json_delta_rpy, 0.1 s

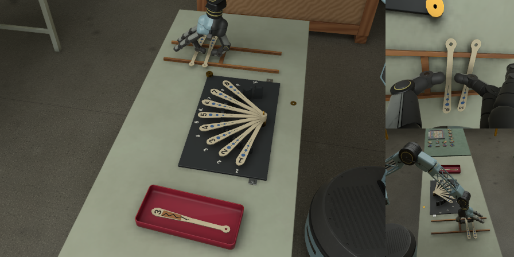R 713 -456 16, 13 -4 -99, 95 -29 14, 19, tips 0 -22 158, 30 125 157, 0 20 160, -30 124 157. Camera 855 937 1008, -3 -70 -71, -100 8 -4

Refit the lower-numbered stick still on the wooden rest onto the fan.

{"arm": {"position": {"x": 0.2, "y": -0.1, "z": -4.3}, "grip": 0.09, "thumb": {"thumb_x": 0.0, "thumb_y": 3.9, "thumb_z": 0.0}, "middle": {"middle_x": 0.0, "middle_y": -4.1, "middle_z": 0.1}}}
